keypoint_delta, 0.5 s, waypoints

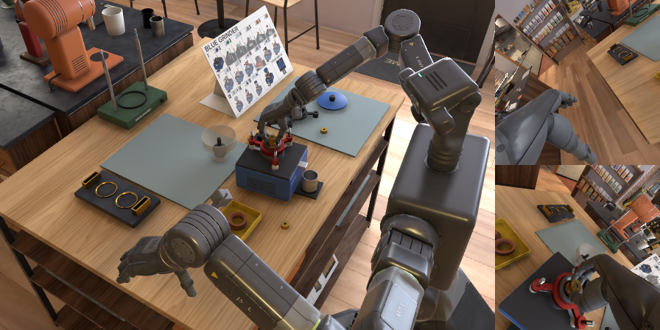R 57 962 1166, 1 100 0, -96 1 27, 16, tips 14 32 124, 24 64 125, 6 63 125, -10 43 56, -22 42 51. L -169 734 497, 0 100 0, 90 0 -44, 96, tips 15 12 123, 21 -106 124, 4 -106 125, -13 -107 122, -28 -104 102. Base. Camera 1142, -2 68 73, 100 2 0

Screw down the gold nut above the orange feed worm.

R500499498470501490528501513t503514495i499492498m500495497r500500500l500500500 L500500499500499500500500500 B500500500
